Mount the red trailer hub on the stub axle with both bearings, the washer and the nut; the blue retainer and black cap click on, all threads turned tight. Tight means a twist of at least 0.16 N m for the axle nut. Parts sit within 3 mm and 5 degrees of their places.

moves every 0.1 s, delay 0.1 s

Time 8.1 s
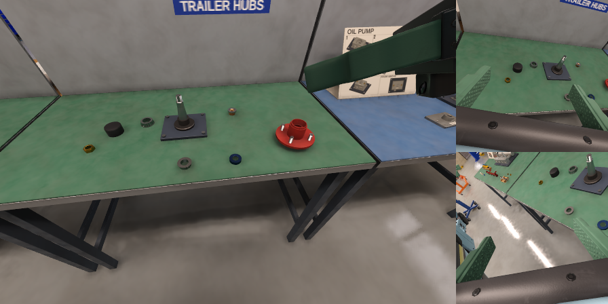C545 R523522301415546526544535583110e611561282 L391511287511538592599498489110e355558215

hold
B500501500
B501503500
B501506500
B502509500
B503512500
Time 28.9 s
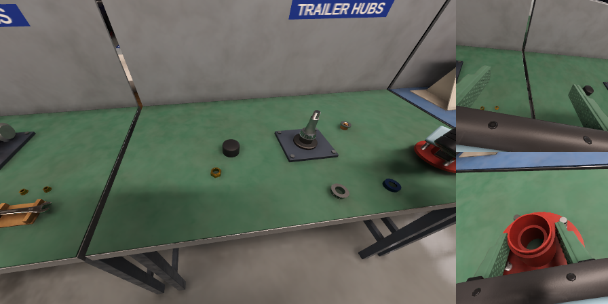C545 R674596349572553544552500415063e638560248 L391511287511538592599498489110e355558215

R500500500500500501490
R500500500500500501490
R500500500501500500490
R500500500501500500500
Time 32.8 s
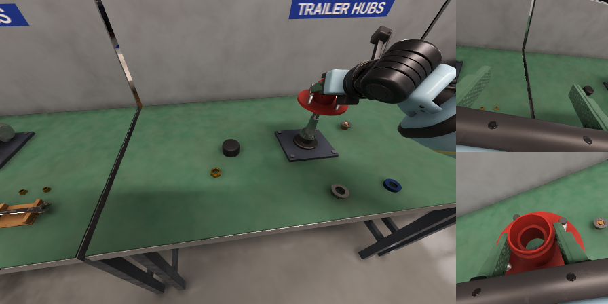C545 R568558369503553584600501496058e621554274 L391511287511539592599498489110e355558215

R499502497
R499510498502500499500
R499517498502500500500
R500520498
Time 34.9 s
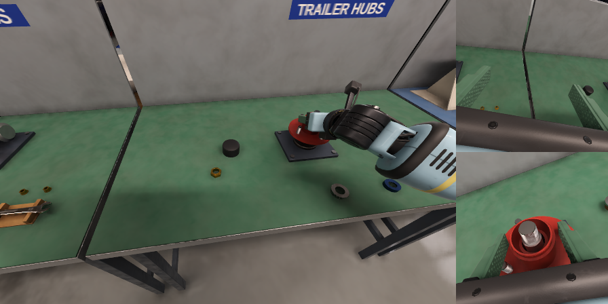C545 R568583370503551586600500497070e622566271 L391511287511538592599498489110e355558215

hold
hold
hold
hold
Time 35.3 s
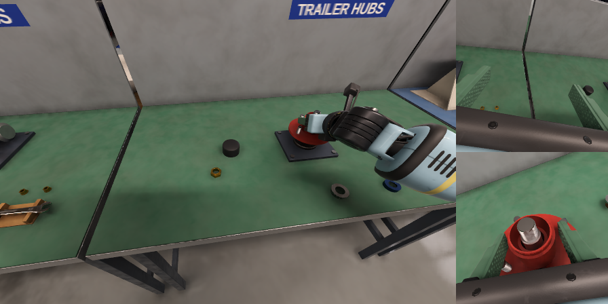C545 R568585370503551586600500497070e622566270 L391511287511539592599498489110e355558215

hold
R500494498
R500487495
R501479489499502500500
R502477482499504500500
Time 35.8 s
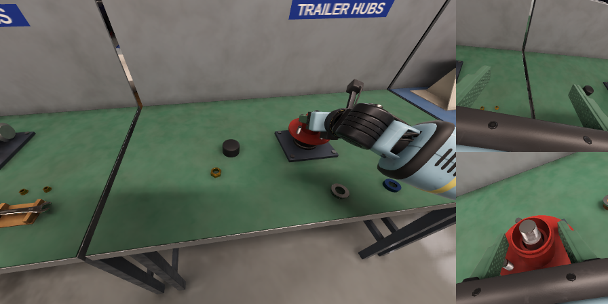C545 R568581368504552585600500496070e623565270 L391511287511539592599498489110e355558215

R504485470499508501500
R507497460498513501497
R509510455497516501500e506501493
R509520455496517501500
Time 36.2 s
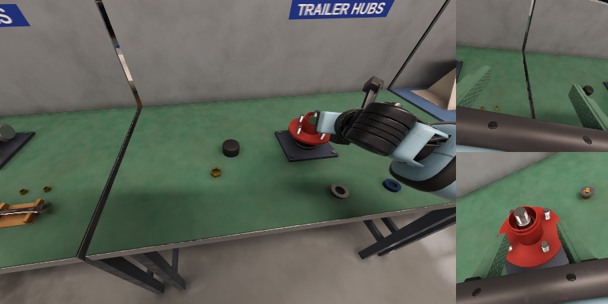C545 R571576354515554583598501482067e625563268 L391511287511538592599498489110e355558215

R509526456496517501500
R509529456496517501496
R509530456497517501500
R508529458497517501500
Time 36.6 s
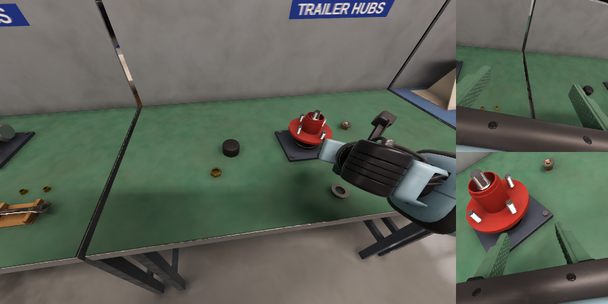C545 R574587335533558574591501459063e626566265 L391511287511538592599498489110e355558215

R506525466497514501500
R504519476498510501500
R503516481498508501500e498498502
R502514483498507501500e501481508
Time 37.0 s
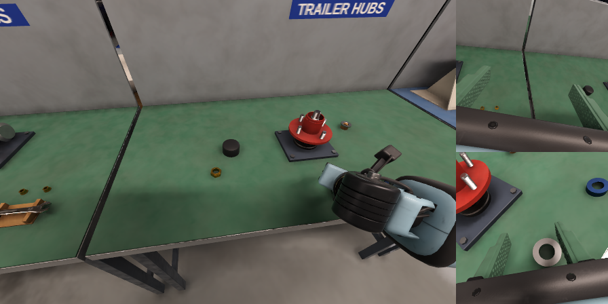C545 R577596321545561566582500443063e625572264 L391511287511538592599498489110e355558215

R502508490499505500500e502481508
R501503496e501492504
hold
hold
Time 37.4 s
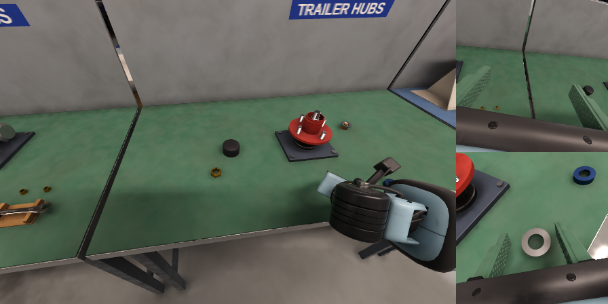C545 R577599318549561562579500438063e626567266 L391511287511539592599498489110e355558215

R500502501500497500500
R501504501500494500500
R502507501500490500500
R501509501500487501500
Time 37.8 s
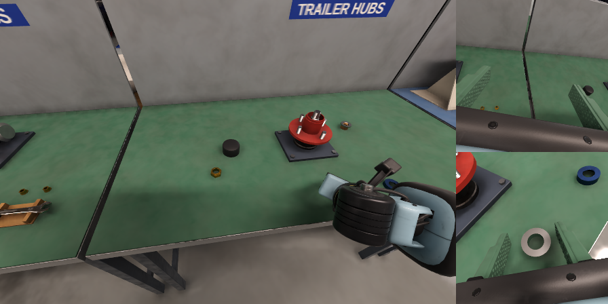C545 R578600318545561565582500443063e627566264 L391511287511538592599498489110e355558215

R500509501500490501500
R500508501
R500505501500499500500
hold
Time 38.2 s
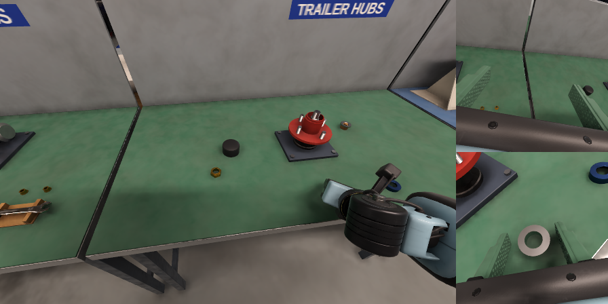C545 R578604319537562570588501453063e631565259 L391511287511538592599498489110e355558215

hold
R500500499500500500460
R500500500500500500460
R500500500500500500460
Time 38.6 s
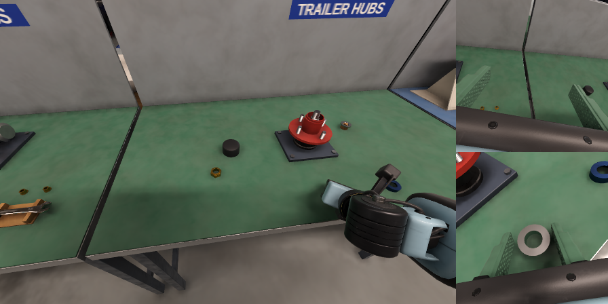C545 R578604318537562570588501453053e631566258 L391511287511538592599498489110e355558215

R500500500500500500490
R500500500500500500490
R500500500500500500490
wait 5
R500494500
R500487501
R499479507500497500500
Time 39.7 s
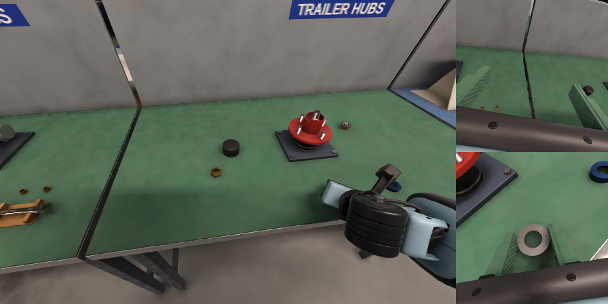C545 R578603318537562570588501453044e631565258 L391511287511538592599498489110e355558215

R496473515500494500500
R493468527500491500500
R490466537500488499500
R489466541500486500500
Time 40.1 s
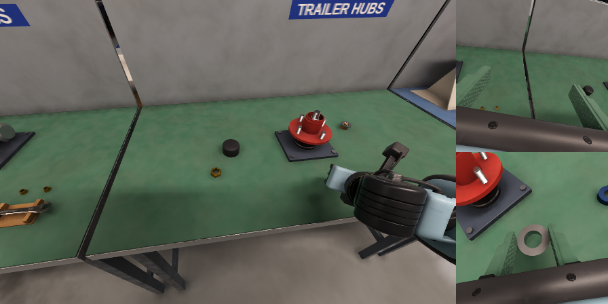C545 R576593325531562572592500460044e632560260 L391511287511538592599498489110e355558215

R489467541501486500500
R490466541501486500500e497483509
R489466540500486500500
R489468540500486500500
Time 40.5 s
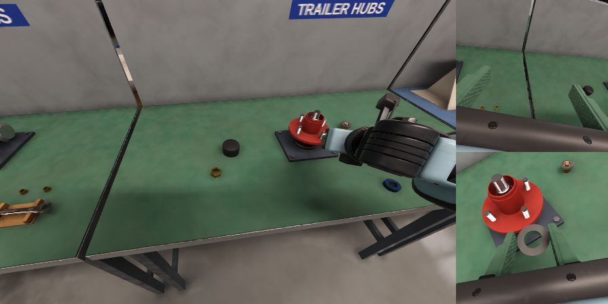C545 R572579343516562577598500479044e630554265 L391511287511538592599498489110e355558215

R490473537501487500500
R494484523501492500500
R498494508
hold
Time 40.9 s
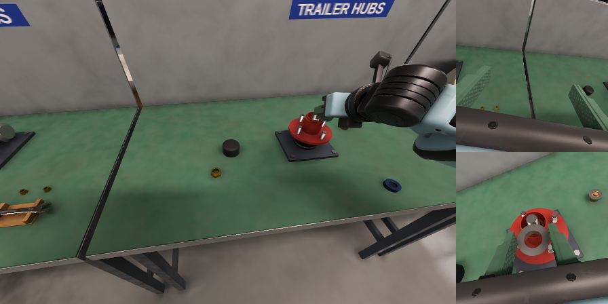C545 R568568357503562578600500496044e627549269 L391511287511539592599498489110e355558215

hold
R500501505
R501502511
R501502520
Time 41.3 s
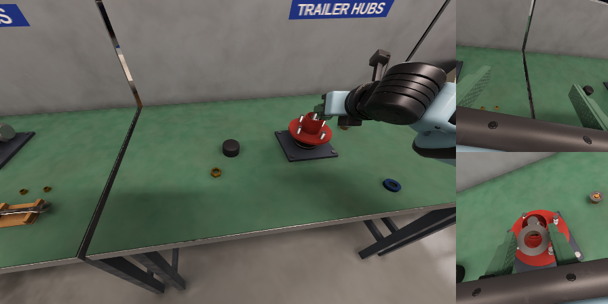C545 R568567358503562579600500496044e627549270 L391511287511538592599498489110e355558215

R502502525
R501504520
R501507511
R500508505
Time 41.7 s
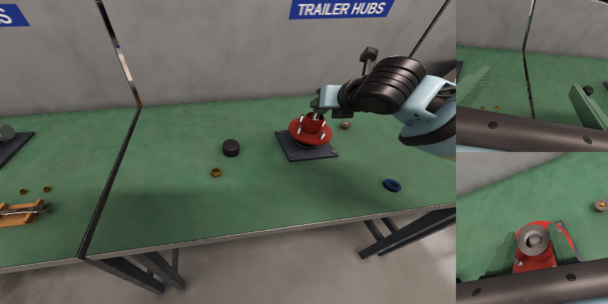C545 R568569367503562578600500496044e623550274 L391511287511539592599498489110e355558215

R500509501
R500510500
R500510500
R500509500
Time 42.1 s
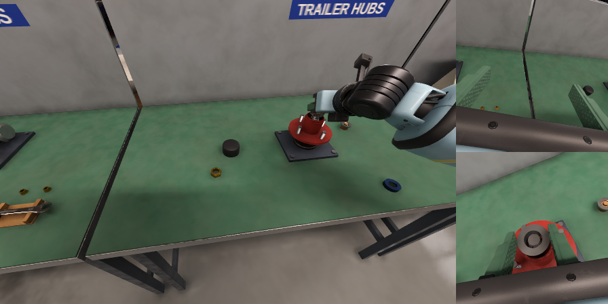C545 R568573368503562579600500497044e623552274 L391511287511538592599498489110e355558215

R500509500
R500507500
R501504500
hold
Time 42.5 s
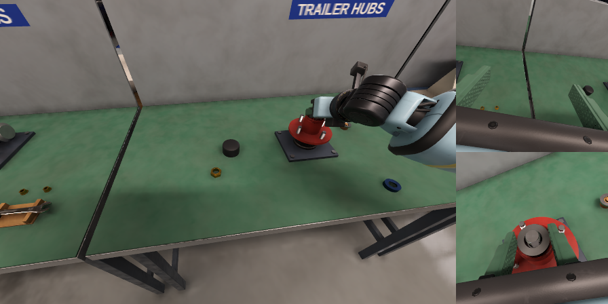C545 R568576368503562579600500496044e623554274 L391511287511538592599498489110e355558215

hold
R500500500500500500512
hold
hold
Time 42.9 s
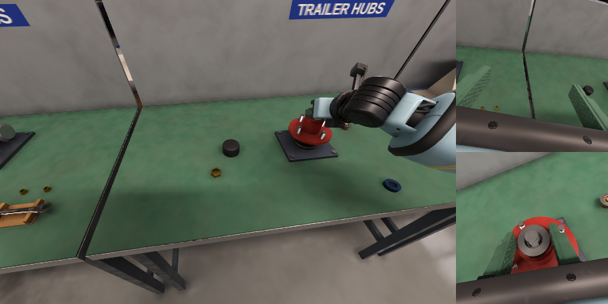C545 R568577368503562579600500497046e623554273 L391511287511538592599498489110e355558215

hold
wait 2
R500490496
R500480493
R500474492
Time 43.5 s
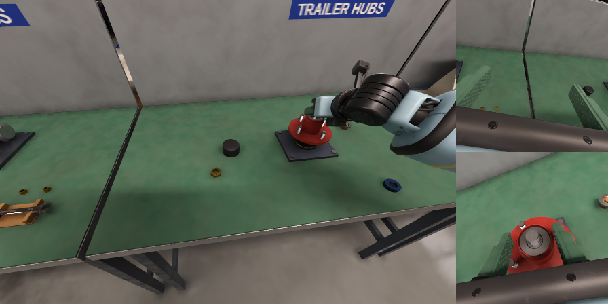C545 R569574367503561579600500496056e623553273 L391511287511539592599498489110e355558215

R499477493
R499485496
R500496499
hold
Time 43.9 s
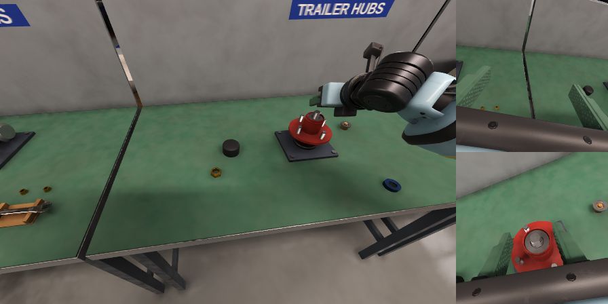C545 R568566365503562579600500496056e624549273 L391511287511538592599498489110e355558215

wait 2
B502496503
B506489508
B511481514
B515475519
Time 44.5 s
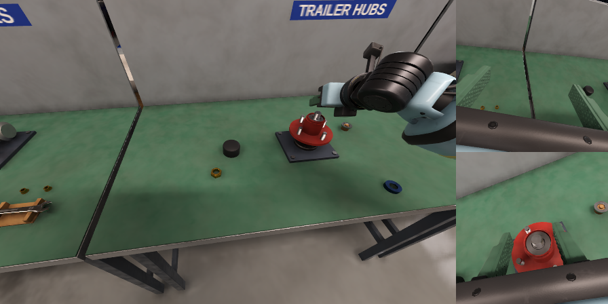C545 R569566365503561579600500496056e625550273 L391511287511538592599498489110e356558216

B518471523
B519469524
B519468525
B519469524
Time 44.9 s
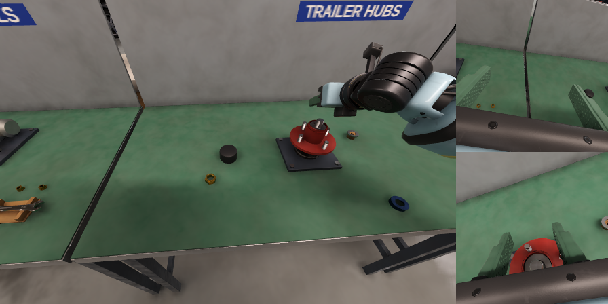C545 R568566365503562579600500496056e624549273 L391511287511538592599498489110e355558215

B517473521
B513478517
B509484512
B504492506
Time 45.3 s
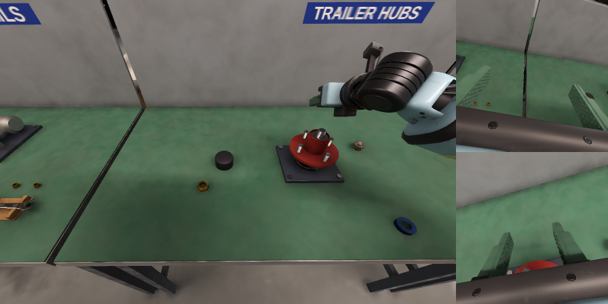C545 R568567365503562579600500496056e623549273 L391511287511539592599498489110e354558215

hold
hold
hold
hold
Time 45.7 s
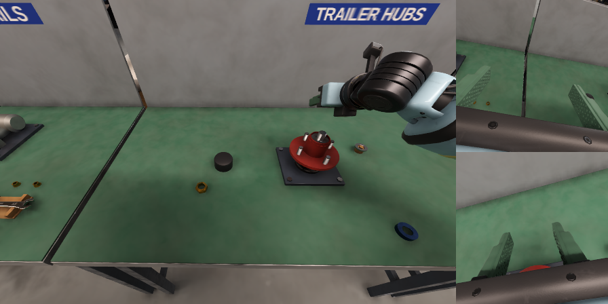C545 R568566365503562579600500497056e624550273 L391511287511538592599498489110e355558215

hold
hold
hold
R506505499496502501500
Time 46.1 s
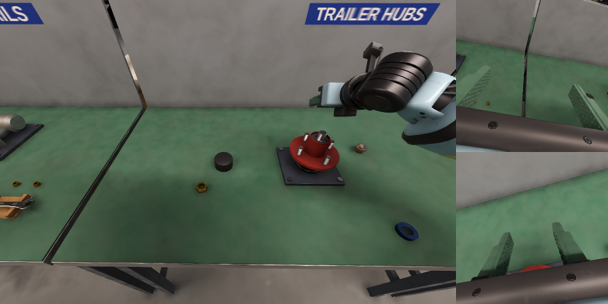C545 R568566365503562579600500496056e624549273 L391511287511538592599498489110e355558215

R515512498491504502500
R528521497485508504500
R538529495479512506500
R543534494476514507500
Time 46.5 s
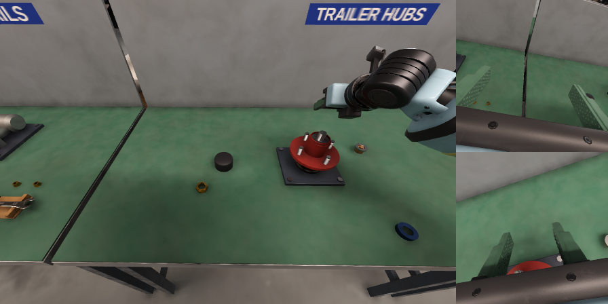C545 R575571364505571570599503490056e624549272 L391511287511538592599498489110e355558215

R543534493475514508500
R543534492475515508500
R543533492475515508500
R541532493476515508500
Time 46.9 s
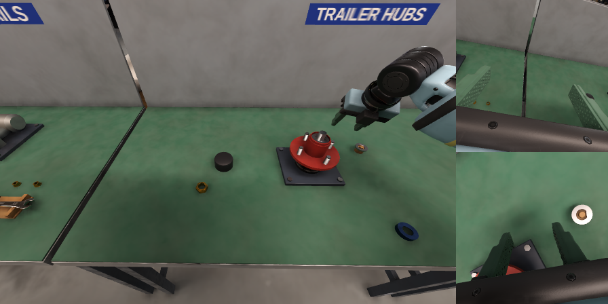C545 R593586361508592539594506467056e624550273 L391511287511538592599498489110e355558215

R539530493477514507500
R531524494482512506500
R522516496487509504500
R512508497493505502500
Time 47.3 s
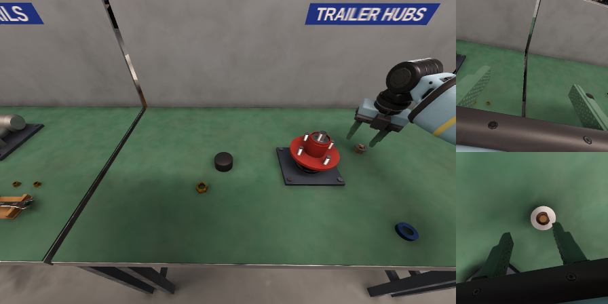C545 R609598358501600506585502447056e617552279 L391511287511539592599498489110e355558215

hold
hold
hold
R503505502
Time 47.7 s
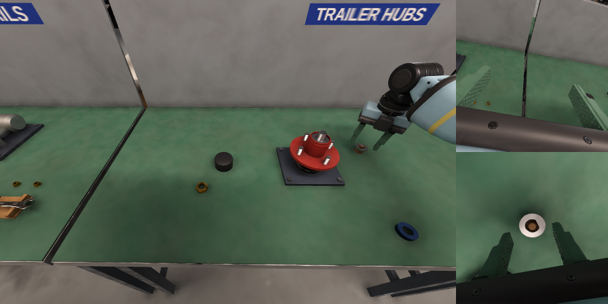C545 R612600357499600500583500444056e615551281 L391511287511538592599498489110e355558215

R504511504501500499500
R503511503
R501508501
hold
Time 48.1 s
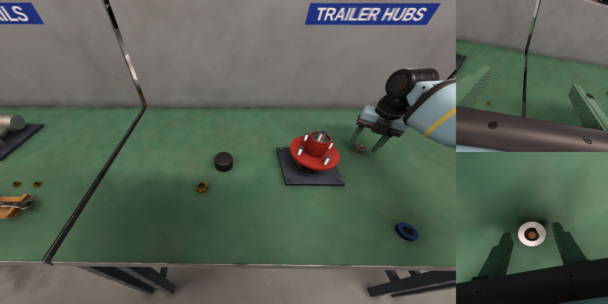C545 R614604358500600500583500444056e614553281 L391511287511539592599498489110e355558215

hold
hold
R500500501500500500460
R500500500500500500460
R500500500500500500460
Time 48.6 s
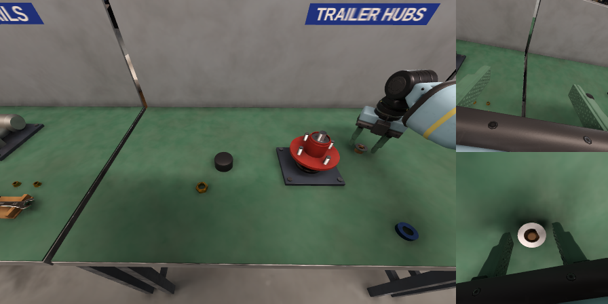C545 R613604358500600501583500444056e614553281 L391511287511538592599498489110e355558215

R500500500500500500463
hold
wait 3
R500495500
R499489500
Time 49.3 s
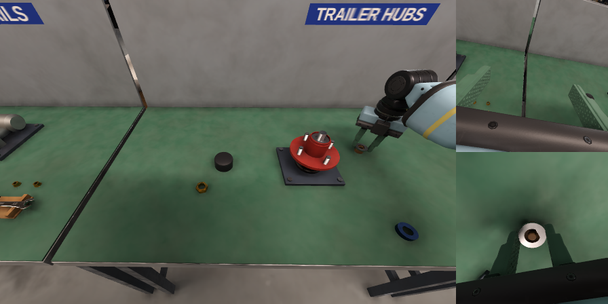C545 R613604359500600501583500444036e614553281 L391511287511538592599498489110e355558215

R494481498500504500500
R486476497500509500500e503489498
R474474495500518500500e502489500
R464473493499525501500
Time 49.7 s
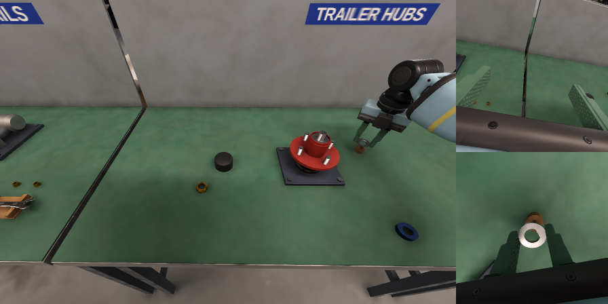C545 R610597358501600501579500439036e615550281 L391511287511538592599498489110e355558215

R459473492499528501500
R459472492500529501500
R458472492500530500500
R458473492499529501500e490485508
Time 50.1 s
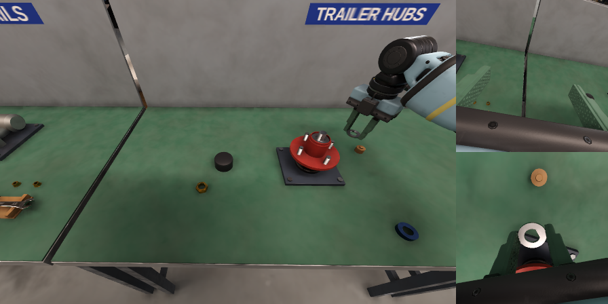C545 R594585355500600501549501413036e614547282 L391511287511538592599498489110e355558215

R458474492499529501500e491477506
R458476492500529501500e490478506
R456483492500529501500e487482508
R456491492499528501500e486486507
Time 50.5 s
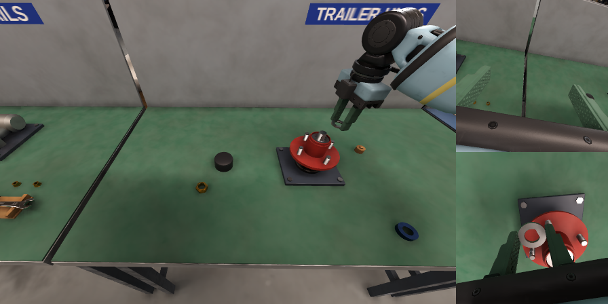C545 R576574352501600501508501400036e610540285 L391511287511538592599498489110e355558215

R465497493499522500500e488492506
R476498496500515500500
R489502498
R496499499500502501500
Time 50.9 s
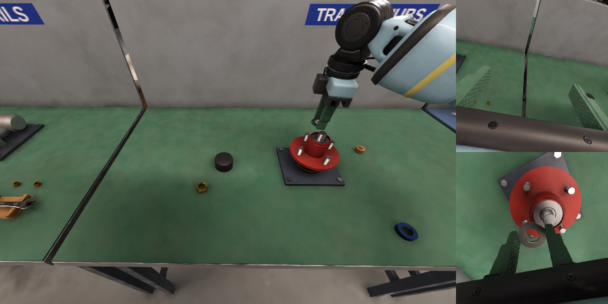C545 R562572349501600500477500403036e604536288 L391511287511539592599498489110e355559215

hold
hold
R504500493500499500500
R507500485500498500500
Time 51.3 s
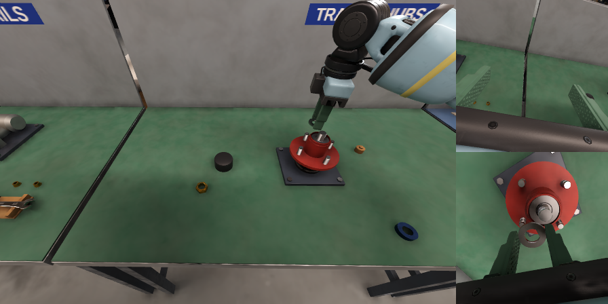C545 R560572349500600500473500404036e604536288 L391511287511538592599498489110e355558215

R508502483500498500500
R507503486500498500500
R504505492
R501505497
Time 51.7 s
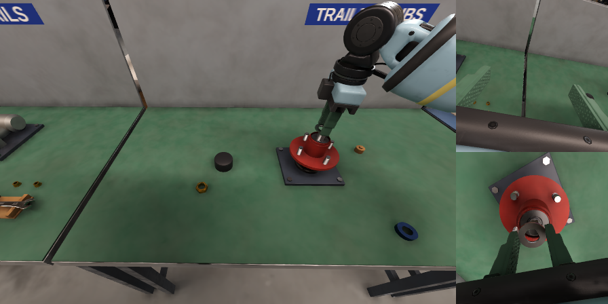C545 R563573342500600500476500403036e610537285 L391511287511538592599498489110e355558215

R500506500
R500505501
R500504500
R500502500
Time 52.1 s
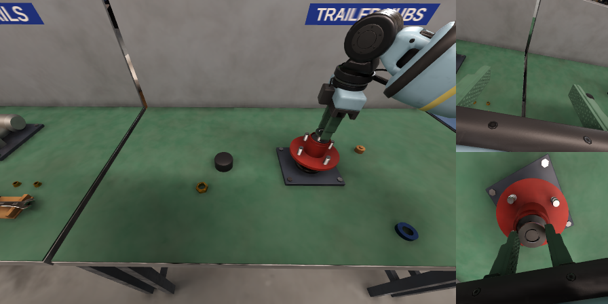C545 R563575342500600500476500403036e611539284 L391511287511538592599498489110e355558215

hold
hold
R500503500
R500505500
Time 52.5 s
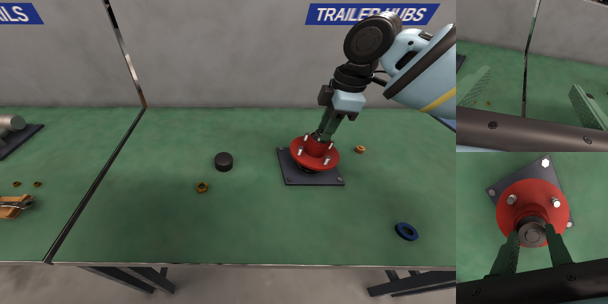C545 R563576342500600500476500403036e611539284 L391511287511538592599498489110e355558215

R500506500
R500505500
hold
R500501500500500500513
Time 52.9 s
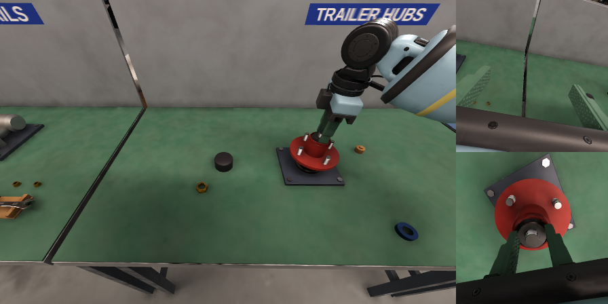C545 R563578342500600500476500403036e611540284 L391511287511538592599498489110e355558215

hold
hold
hold
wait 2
R500492500
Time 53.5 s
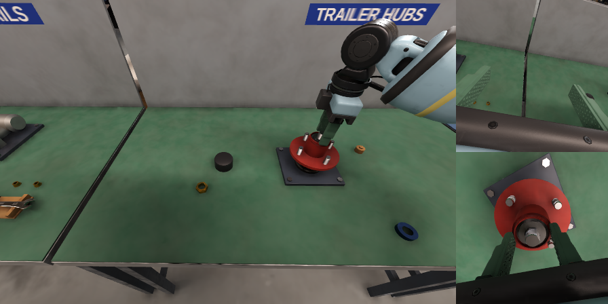C545 R563578342500600500476500403049e611540284 L391511287511538592599498489110e355558215

R497483499500498500500
R486479496500490500500e493485504
R473482493500482500500e489479505
R462487490500473500500e483483509
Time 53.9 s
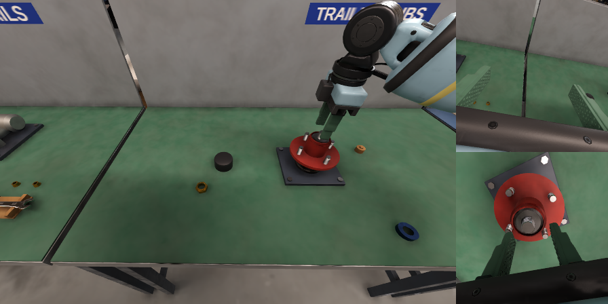C545 R559571340500600500486500401049e610536285 L391511287511539592599498489110e355558215

R454492488500468500500
R453502487500466500500
R453504488501465500500
R454513488500465500500
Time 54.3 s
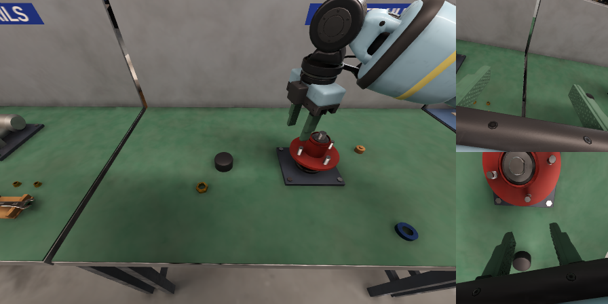C545 R541569336500600501533501406049e601533290 L391511287511539592599498489110e355558215

R455519488500465500500
R456522489500466500500e474509511
R457524489500466500500e473509510
R457525489501465500500e469510510
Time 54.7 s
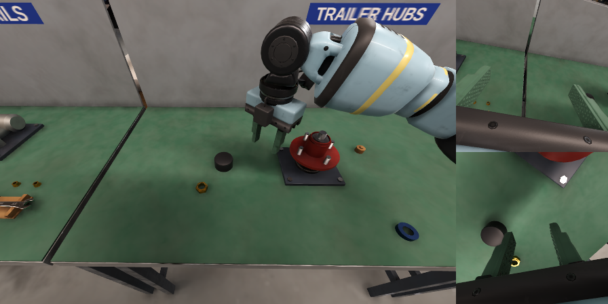C545 R521577330500600500575500434049e590536295 L391511287511539592599498489110e355558215

R456525488501465500500e467511509
R456525488500466500500e467512507
R457525489500466500500e465512506
R457525489500465500500
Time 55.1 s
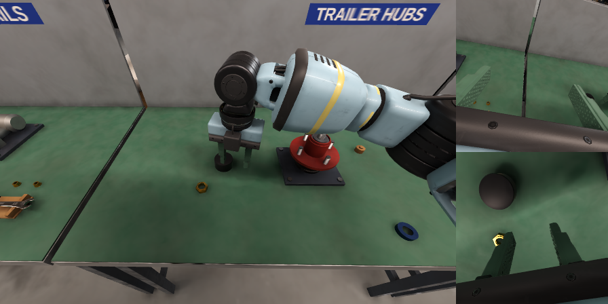C545 R502588326500600500598500481049e576541299 L391511287511538592599498489110e355558215

R457525489500465500500
R459524490501467500500
R465522491501472500500
R479513494500483501500
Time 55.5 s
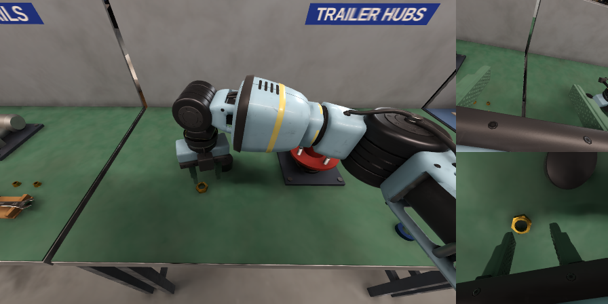C545 R485599321500600500595500530049e560546300 L391511287511539592599498489110e355558215

R493504498500494501500
hold
hold
R501501500500498500500
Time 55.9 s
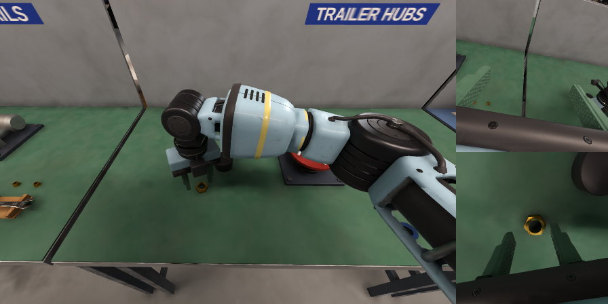C545 R481601320499600500592500540049e555548299 L391511287511538592599498489110e355558215

R501502501500495500500
R501504501500490500500
R501505502500486500500
R502506502501483499500
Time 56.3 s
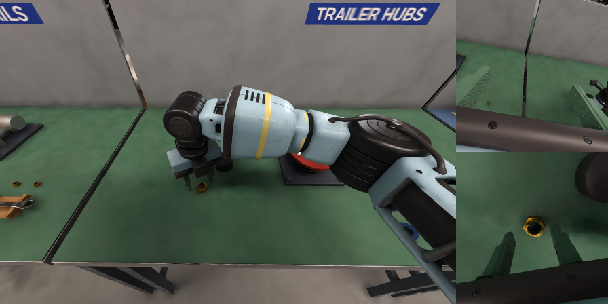C545 R481602320499600500587501549049e556549299 L391511287511538592599498489110e355558215

R502506502501482499500e501499500
R501507501500485500500e501500500
R501508501500490500500e501502500
R501509500500495500500
